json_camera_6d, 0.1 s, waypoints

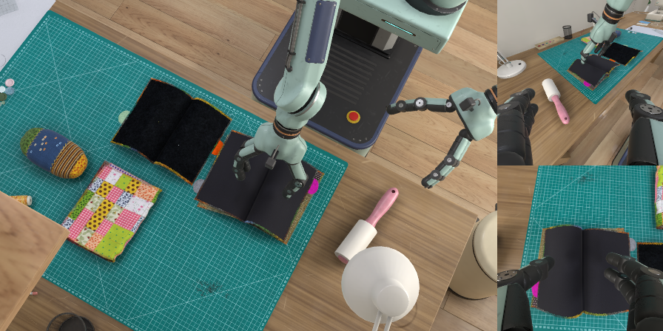R 40 34 1353, -22 62 75, -89 -45 11, 90, tips 0 -57 177, 15 55 178, -15 56 178. L 361 -47 1281, -79 46 40, -36 -89 29, 152, tips 0 92 176, 15 -90 178, -15 -90 178. Camera 1377, 4 -32 -95
{"right": {"position": [0.040, 0.034, 1.353], "rotation": [-0.408, 0.643, -0.648, -0.887, -0.448, 0.113], "gripper": 0.090, "thumb": [0.000, -0.057, 0.177], "index": [0.015, 0.055, 0.178], "middle": [-0.015, 0.056, 0.178]}, "left": {"position": [0.361, -0.047, 1.281], "rotation": [-0.489, -0.085, -0.868, -0.363, -0.885, 0.291], "gripper": 0.152, "thumb": [0.000, 0.092, 0.176], "index": [0.015, -0.090, 0.178], "middle": [-0.015, -0.090, 0.178]}}

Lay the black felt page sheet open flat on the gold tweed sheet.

{"right": {"position": [0.008, 0.003, 1.334], "rotation": [-0.397, 0.649, -0.649, -0.890, -0.445, 0.100], "gripper": 0.098, "thumb": [0.000, -0.060, 0.177], "index": [0.015, 0.058, 0.178], "middle": [-0.015, 0.059, 0.178]}, "left": {"position": [0.361, -0.047, 1.281], "rotation": [-0.490, -0.085, -0.867, -0.360, -0.887, 0.290], "gripper": 0.152, "thumb": [0.000, 0.092, 0.177], "index": [0.015, -0.089, 0.179], "middle": [-0.015, -0.090, 0.178]}}
